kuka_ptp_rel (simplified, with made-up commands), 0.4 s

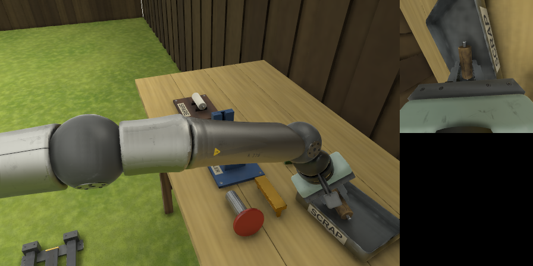R joints 17 78 37 37 -52 39 -66, 886 -101 29, 56 -10 -82, -81 14 -57, 27. Torso joints 518. Base. Camera 453 -414 544, 26 76 -60, 95 -33 -1

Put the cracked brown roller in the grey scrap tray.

PTP_REL {A1 -0.07, A2 0.17, A3 0.04, A4 -0.31, A5 0.04, A6 0.12, A7 -0.16}
GRIP(42.2)
